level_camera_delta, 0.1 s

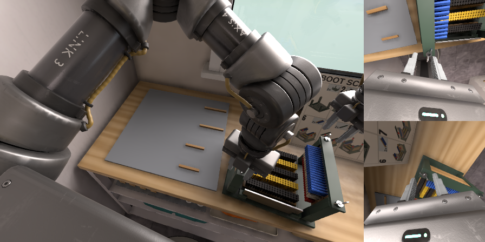R 469 425 321, 0 100 0, 25 0 -97, 42. L 156 444 206, 1 100 0, 76 -1 -65, 36. Base. Camera 629, 0 76 65, 100 0 0

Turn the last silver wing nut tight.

R500500500 L480500504500486501500 B500500500
